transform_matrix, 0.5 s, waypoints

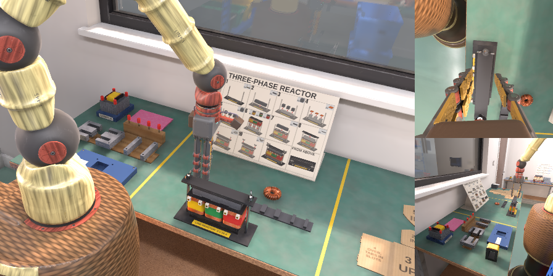R 341 -227 198, 0 -1 -100, 99 16 0, 43. Base. Camera -445 -601 878, 75 35 -56, 46 -89 6
matrix: -0.165 0.986 0.004 0.341 0.986 0.165 -0.006 -0.227 -0.006 0.003 -1.000 0.198; gripper: 0.043
base: 0.000 0.000 0.000

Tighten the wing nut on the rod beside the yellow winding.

matrix: -0.629 0.778 0.009 0.340 0.778 0.629 0.001 -0.180 -0.005 0.007 -1.000 0.185; gripper: 0.046
